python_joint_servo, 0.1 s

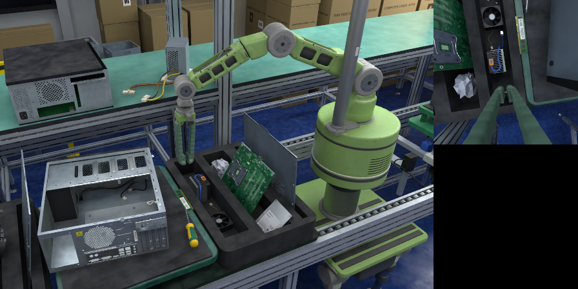R joints -77 59 61 1 58 76, 237 722 914, -1 4 -100, 0 100 4, 7. Torso joints 23. Camera -1045 1199 1846, 76 -37 -53, -44 -90 0
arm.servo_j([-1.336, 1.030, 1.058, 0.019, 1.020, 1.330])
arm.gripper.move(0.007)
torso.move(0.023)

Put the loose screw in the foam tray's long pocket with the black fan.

arm.servo_j([-1.327, 1.077, 1.050, 0.007, 1.010, 1.326])
